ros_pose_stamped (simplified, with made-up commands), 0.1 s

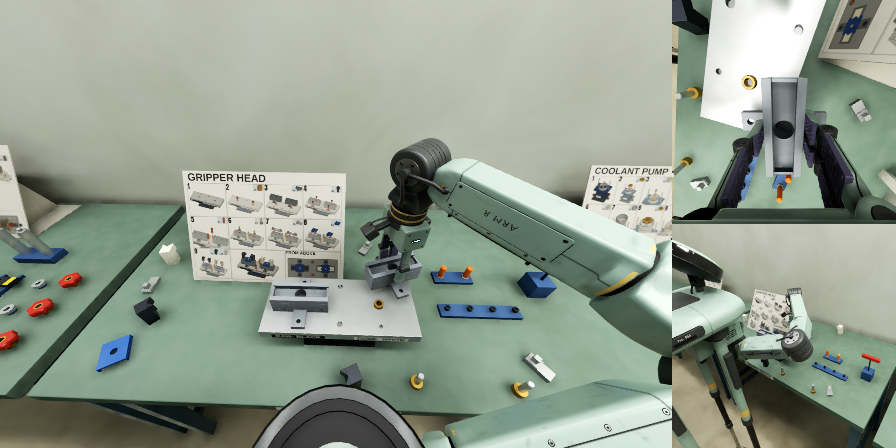R 565 -120 135, 0 0 -100, 95 31 0, 44. Base. Head 1 41. Camera 241 2 538, 76 2 -65, 2 -100 0
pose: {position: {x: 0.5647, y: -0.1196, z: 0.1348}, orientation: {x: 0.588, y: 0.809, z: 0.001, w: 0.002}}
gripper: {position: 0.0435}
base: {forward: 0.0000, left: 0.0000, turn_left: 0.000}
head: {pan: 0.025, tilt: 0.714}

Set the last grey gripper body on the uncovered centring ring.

pose: {position: {x: 0.5346, y: -0.1032, z: 0.1382}, orientation: {x: 0.649, y: 0.761, z: 0.000, w: 0.002}}
gripper: {position: 0.0339}
base: {forward: -0.0001, left: 0.0001, turn_left: 0.000}
